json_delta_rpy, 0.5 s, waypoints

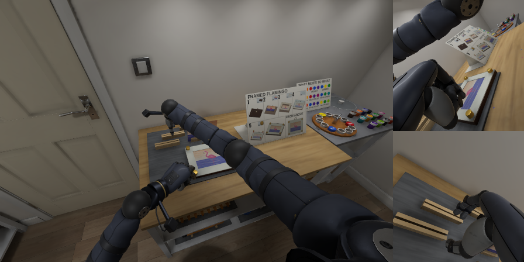R 734 -66 134, 0 0 -100, 99 -16 0, 47, tips 15 16 124, 24 78 126, 6 78 125, -10 40 66, -22 39 59. L 422 -95 141, 31 -50 -81, -42 69 -59, 0, tips 21 -44 80, 17 -48 124, 6 -43 75, -10 -40 66, -22 -39 60. Base. Camera 130 -24 645, 72 -21 -66, -28 -96 0

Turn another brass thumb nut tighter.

{"right": {"position": {"x": 6.9, "y": 0.0, "z": -106.6}, "rotation": {"roll": 0.2, "pitch": 0.0, "yaw": 8.8}, "thumb": {"thumb_x": 0.1, "thumb_y": 0.0, "thumb_z": 0.0}, "index": {"index_x": 0.0, "index_y": -0.1, "index_z": 0.0}, "middle": {"middle_x": 0.0, "middle_y": 0.1, "middle_z": 0.0}, "ring": {"ring_x": 0.0, "ring_y": 0.0, "ring_z": 0.1}, "little": {"little_x": 0.2, "little_y": 0.1, "little_z": 0.0}}, "left": {"position": {"x": 0.2, "y": 0.0, "z": -0.3}, "thumb": {"thumb_x": 0.8, "thumb_y": 0.4, "thumb_z": -0.1}, "index": {"index_x": 0.3, "index_y": 0.3, "index_z": -0.1}, "middle": {"middle_x": 0.0, "middle_y": 0.0, "middle_z": -0.1}, "ring": {"ring_x": -0.1, "ring_y": -0.3, "ring_z": 0.2}, "little": {"little_x": -0.3, "little_y": -0.2, "little_z": 0.6}}}
